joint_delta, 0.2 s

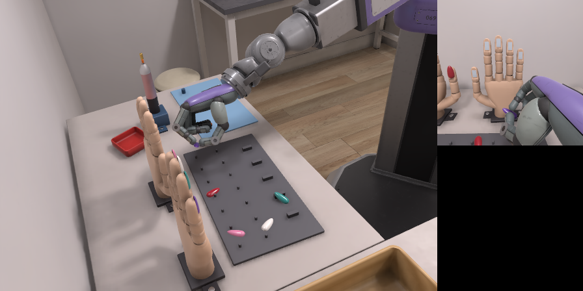R joints 33 75 72 36 -14 5, 693 -337 873, 65 17 -74, 50 -83 25, 0, tips 18 37 104, 19 57 103, 7 33 78, -9 30 70, -18 31 63. Torso joints 630. Base. Camera 1126 35 1312, -64 -47 -61, -52 85 -11

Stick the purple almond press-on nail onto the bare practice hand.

R489487496528590549500t500501499i500497498m500500500r500500499l501500501 B500500500
